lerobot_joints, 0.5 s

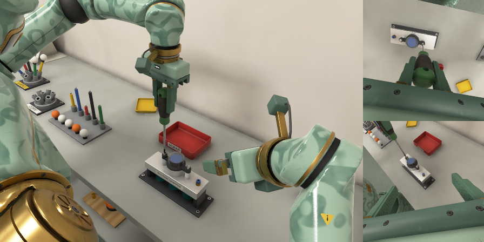R joints 38 66 1 124 -102 100 -52, 418 -259 271, 29 69 -66, 92 -39 0, 110. L joints 126 8 -93 89 -99 111 -128, 426 -25 280, 0 0 -100, -13 99 0, 32. Torso joints 299. Base. Camera 80 -455 614, 57 60 -57, 75 -66 5
{"right_j1.pos": 38.5, "right_j2.pos": 65.6, "right_j3.pos": 0.7, "right_j4.pos": 124.0, "right_j5.pos": -102.1, "right_j6.pos": 100.2, "right_j7.pos": -51.6, "right_grip.pos": 100, "left_j1.pos": 126.1, "left_j2.pos": 7.6, "left_j3.pos": -93.3, "left_j4.pos": 89.1, "left_j5.pos": -99.3, "left_j6.pos": 111.3, "left_j7.pos": -127.7, "left_grip.pos": 29, "t1.pos": 298.9, "forward.pos": 0.0, "left.pos": 0.0, "turn_left.pos": 0.0}

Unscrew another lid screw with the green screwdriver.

{"right_j1.pos": 38.6, "right_j2.pos": 65.5, "right_j3.pos": 0.6, "right_j4.pos": 123.9, "right_j5.pos": -102.1, "right_j6.pos": 100.3, "right_j7.pos": -51.6, "right_grip.pos": 100, "left_j1.pos": 124.1, "left_j2.pos": 7.6, "left_j3.pos": -92.3, "left_j4.pos": 89.6, "left_j5.pos": -101.2, "left_j6.pos": 111.4, "left_j7.pos": -91.8, "left_grip.pos": 0, "t1.pos": 298.8, "forward.pos": 0.1, "left.pos": -0.2, "turn_left.pos": 0.0}
